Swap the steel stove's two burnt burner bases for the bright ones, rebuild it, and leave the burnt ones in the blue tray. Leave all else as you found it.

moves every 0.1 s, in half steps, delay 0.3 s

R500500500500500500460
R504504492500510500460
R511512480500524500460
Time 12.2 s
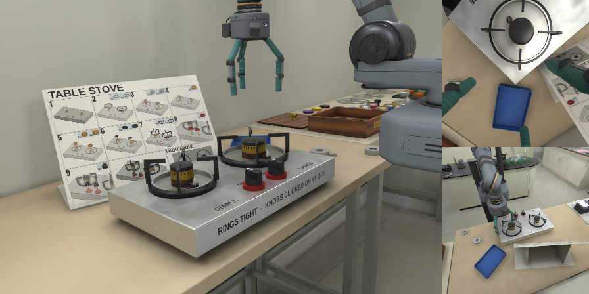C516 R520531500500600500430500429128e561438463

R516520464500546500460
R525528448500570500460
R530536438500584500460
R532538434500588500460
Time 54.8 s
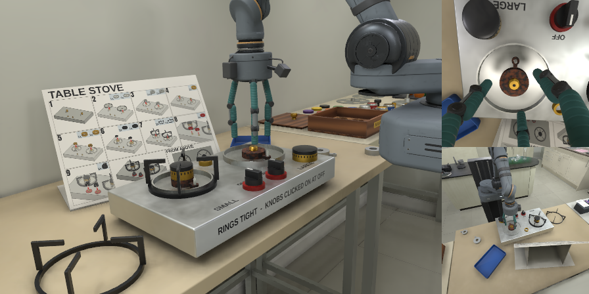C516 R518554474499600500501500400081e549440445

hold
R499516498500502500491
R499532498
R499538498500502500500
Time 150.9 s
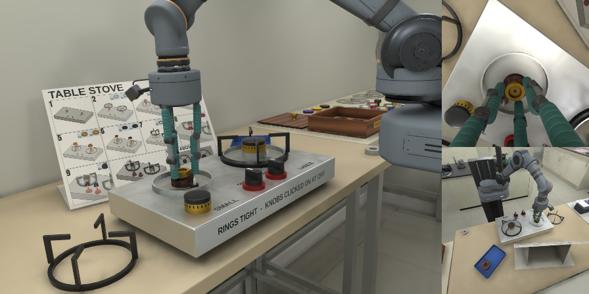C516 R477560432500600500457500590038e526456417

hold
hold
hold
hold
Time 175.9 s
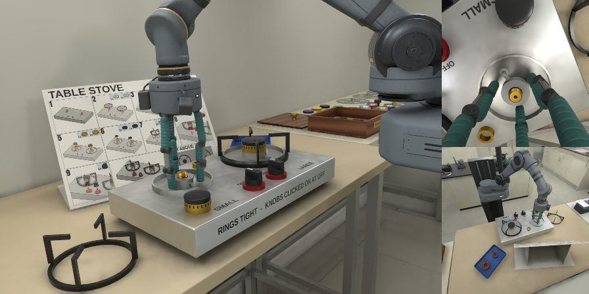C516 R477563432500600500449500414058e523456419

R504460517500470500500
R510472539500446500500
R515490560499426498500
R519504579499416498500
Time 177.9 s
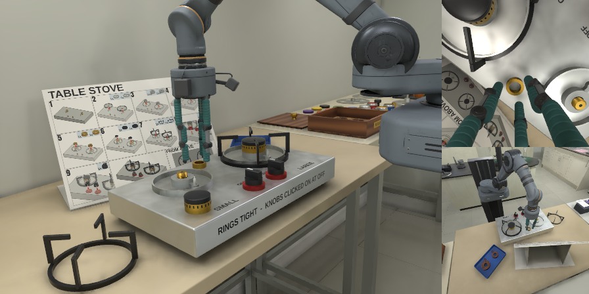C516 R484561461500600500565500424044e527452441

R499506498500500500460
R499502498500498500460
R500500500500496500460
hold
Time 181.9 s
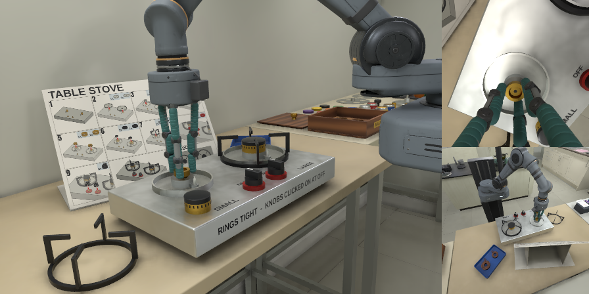C516 R477559432500600500590500543031e524451426

R500502500500562500500
R500502500500580500500
R500502500500598500500
R500502500500608500500e500506483
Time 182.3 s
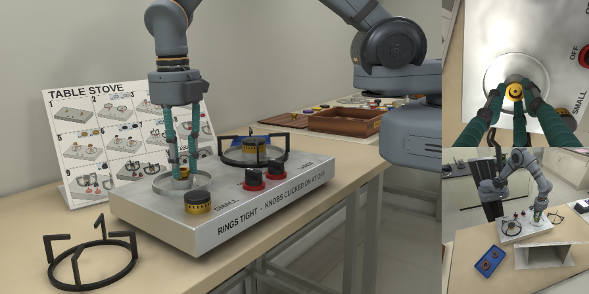C516 R477559432500600500600500509031e524451425

R500502500500610500500
R500502500500610500500
R500502500500610500500
R500502500500610500500
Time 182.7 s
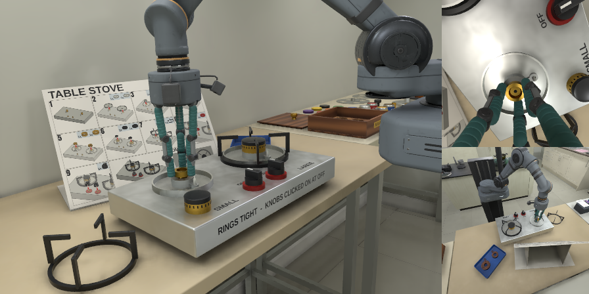C516 R477559432500600500581500441031e524452423

R500502500500610500500
R500502500500610500500
R500502500500610500500
R500502500499610498500
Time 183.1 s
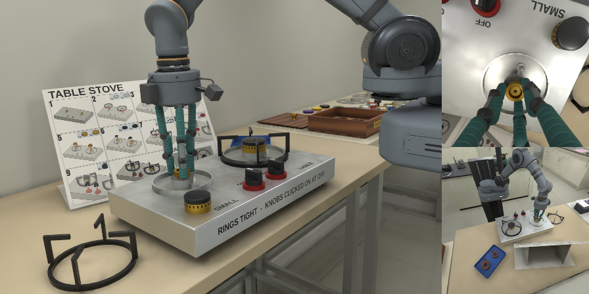C516 R477559432500600500512500401031e525453421

R500502500500610500500
R500502500500610500500
R500502500500608500500
R500502500500608500500
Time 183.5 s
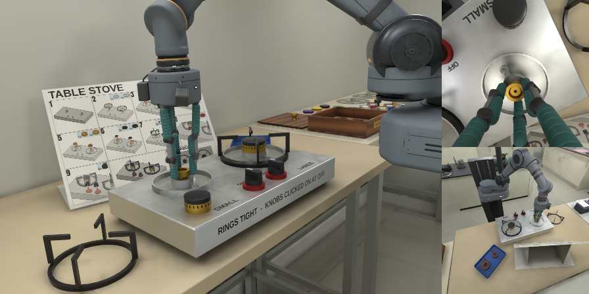C516 R477559432500600500436500423031e525454419

R500502500498610501500e503514490
R500502500500610500500
R500502500500610500500
R500500500498610501500
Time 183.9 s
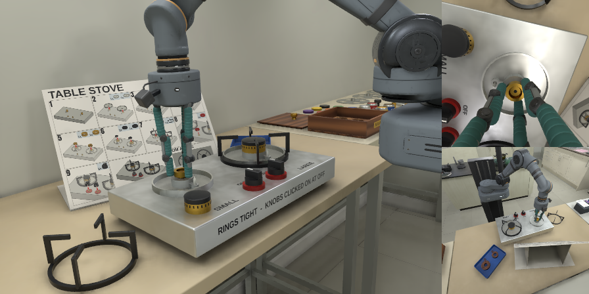C516 R477559432500600500400500493031e525455418

R500500500500610500500
R500500500500610500500
R500500500500602500510
R500500500500568500506
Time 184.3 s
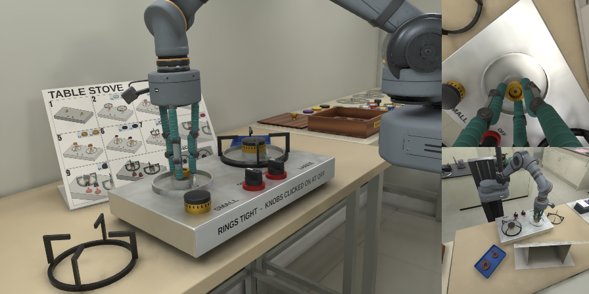C516 R477560432500600500426500568031e526457416

R500498500500530500500
R498498501500508500500
hold
hold
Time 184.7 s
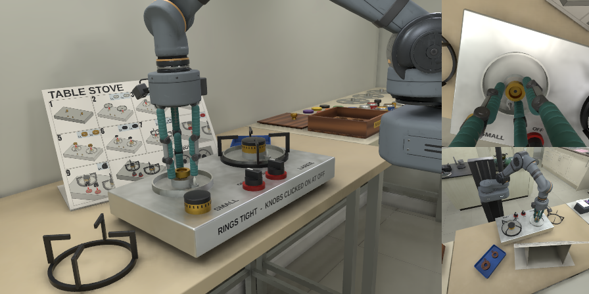C516 R477560432500600500479500598038e526459415

hold
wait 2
R500500500500454500500
R500500500500408500500
R500500500498390501500
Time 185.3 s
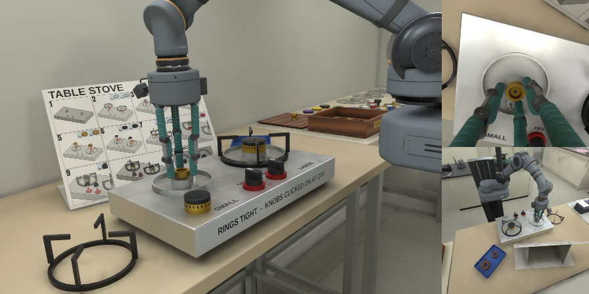C516 R477559432500600500480500598038e526459415

R500500500498388501500
R500500500500388500500e500494503
R500500500500388500500
R500500497500388500500
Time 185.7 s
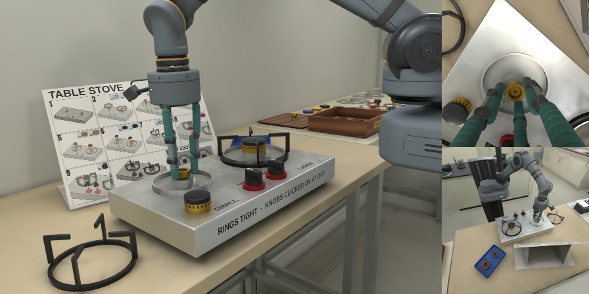C516 R477559432500600500433500574038e526457416

R500500500500388500500
R498500501500388500500
R501500502500388500500
R500500500498388501500
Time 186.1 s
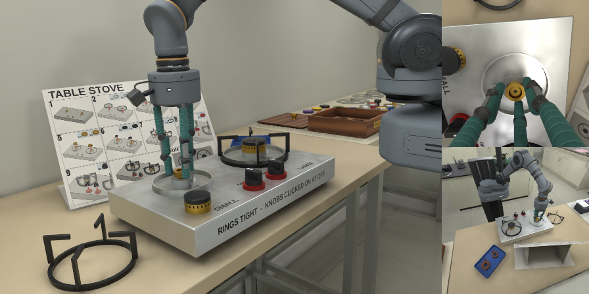C516 R477559432500600500400500500038e525456417

R500500500498386501500
R500500500500388500500e498498504
R500500500500388500500
R500500497500388500500
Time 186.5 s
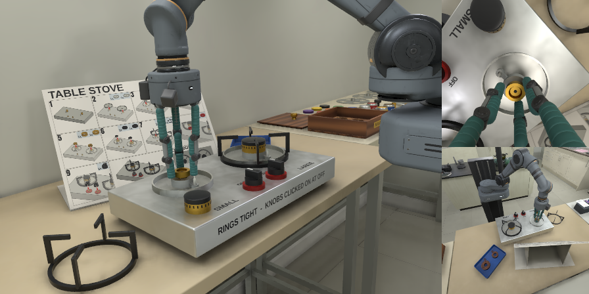C516 R477559432500600500433500426038e525454419

R501500502500388500500
R501500502500388500500
R500500500500388500500
R500500500500388500500
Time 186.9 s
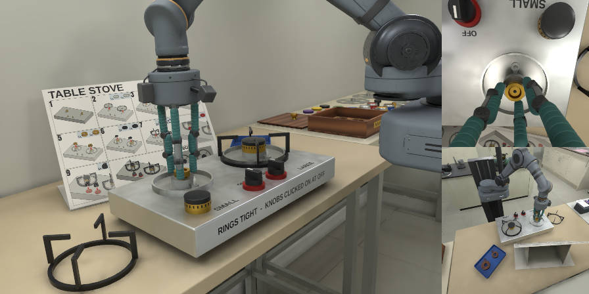C516 R477559432500600500509500400038e525453420

R500500500500388500500
R500500500500388500500
R500500500500388500500
R500500500500386500500
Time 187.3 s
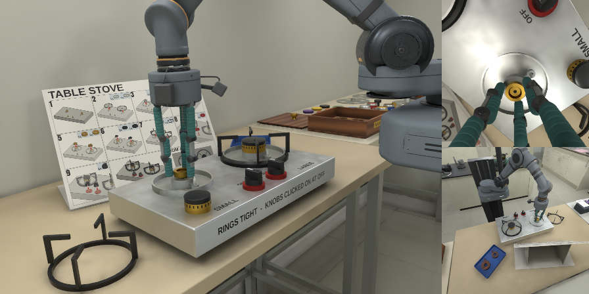C516 R477559432500600500580500440038e524452423

R500500500500394500463e501500504
R500500500500430500500
R500500500500470500500
R500500500500492500500
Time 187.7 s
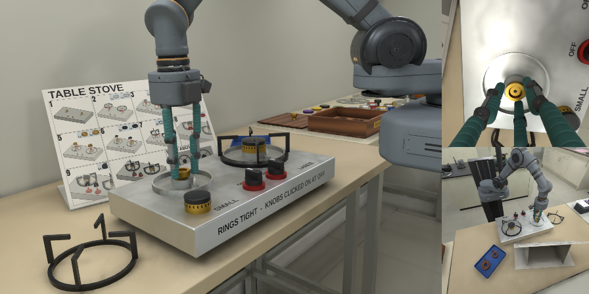C516 R477559432500600500598500519038e524451425

hold
hold
hold
hold
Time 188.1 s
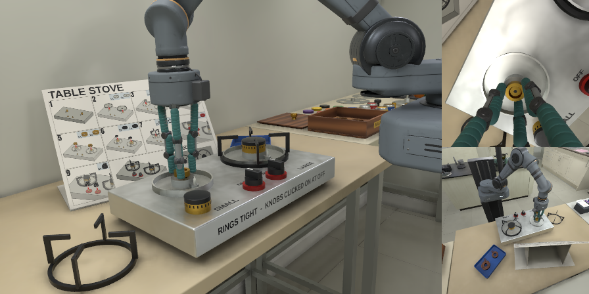C516 R477559432500600500587500550032e524451425

R500500500500546500500
R500500500500592500500
R500500500500610500500
R500500500500612500500
